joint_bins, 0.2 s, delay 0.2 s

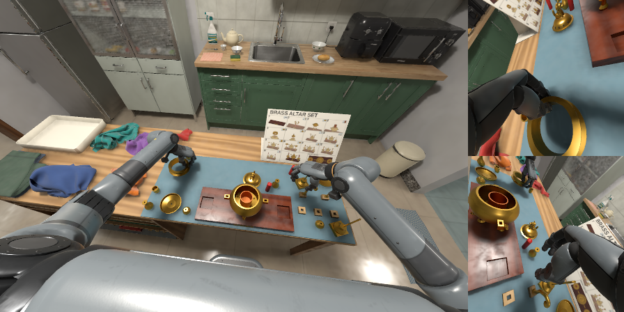R joints -7 52 -14 128 54 -63 -12, 449 -230 204, -2 -1 -100, 70 72 -2, 42, tips 17 18 124, 26 76 125, 6 76 124, -13 40 67. L joints 23 41 -27 75 68 -64 -50, 567 313 73, -10 15 -98, -51 84 18, 4, tips 16 -40 123, 24 -58 125, 6 -64 125, -14 -43 56. Torso joints 806. Base. Camera 126 9 772, 60 7 -80, 11 -99 0

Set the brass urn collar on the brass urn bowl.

129 128 128 128 128 128 128 112 128 128 128 128 128 128 128 128 128 128 128 128 113 127 129 169 98 122 184 0 128 128 128 128 128 128 128 128 128 128 128 128 128 128 128 128
